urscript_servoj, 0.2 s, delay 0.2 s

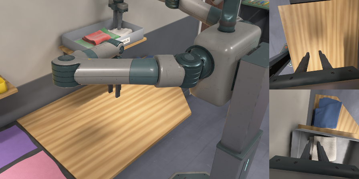R joints 104 6 -105 34 -74 88 -64, 836 -127 393, 11 0 -99, -99 -1 -11, 24. L joints 98 55 -104 133 84 -81 -12, 467 255 242, 7 0 -100, 100 0 7, 42. Torso joints 807. Base. Camera -373 998 1015, 57 -60 -56, -73 -68 0
servoj([1.8156, 0.1039, -1.8330, 0.5921, -1.2913, 1.5436, -1.1093]) # right
rq_move(206) # right
servoj([1.7093, 0.9595, -1.8112, 2.3241, 1.4656, -1.4101, -0.2046]) # left
rq_move(171) # left
set_torso([0.807])
set_base([0.000, 0.000, 0.0000])

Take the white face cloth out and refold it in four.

servoj([1.8762, 0.1657, -1.8259, 0.7274, -1.2927, 1.5445, -1.0397]) # right
servoj([1.7096, 0.9596, -1.8110, 2.3252, 1.4655, -1.4101, -0.2036]) # left
set_base([0.000, 0.000, 0.0001])
